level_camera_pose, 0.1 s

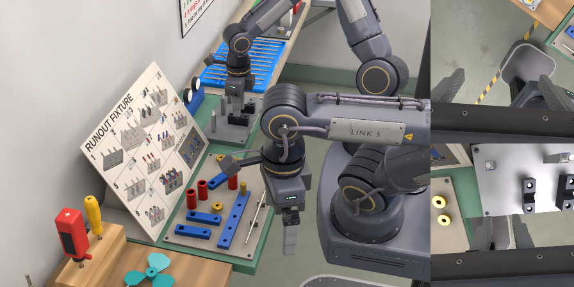R 32 867 1339, 0 100 0, 31 0 95, 29. L 83 665 667, 0 100 0, -15 0 99, 110. Base. Camera 1775, -2 59 80, 100 4 0
R508717585500600500531500595029 L521666417500600500485500599110 B500500500

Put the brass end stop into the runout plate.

R508717572500600500531500595034
